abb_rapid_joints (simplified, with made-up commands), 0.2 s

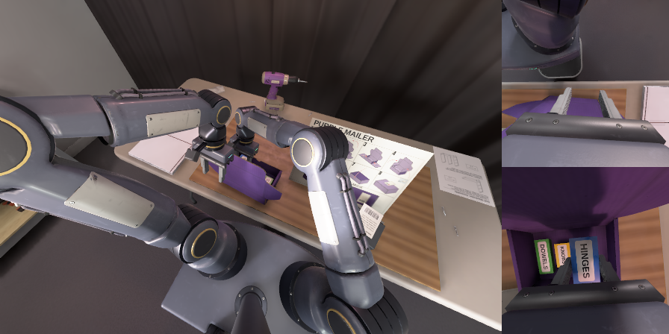R joints -43 77 4 53 -6 73 59, 405 227 119, -25 3 -97, 14 99 -1, 49. L joints -9 -4 -2 125 -20 78 10, 244 246 272, -26 3 -97, 12 99 0, 52. Torso joints 502. Base. Camera 35 29 761, 48 20 -85, 39 -92 0
T_ROB_R: MoveAbsJ [-43.4,76.8,4.1,53.2,-6.3,73.5,58.6], v10, fine, tool0;
T_ROB_R: g_MoveTo 48.9;
T_ROB_L: MoveAbsJ [-8.7,-4.4,-2.1,125.3,-19.9,78.3,10.0], v10, fine, tool0;
T_ROB_L: g_MoveTo 52.1;
Set_torso [501.8];
Set_base [0.0,0.0,0.0];

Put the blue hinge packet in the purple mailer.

T_ROB_R: MoveAbsJ [-42.8,82.4,4.0,50.7,-6.5,70.2,57.4], v300, fine, tool0;
T_ROB_R: g_MoveTo 47.4;
T_ROB_L: MoveAbsJ [-8.8,-4.3,-2.1,125.2,-19.8,78.3,10.0], v10, fine, tool0;
Set_base [0.1,-0.1,0.0];
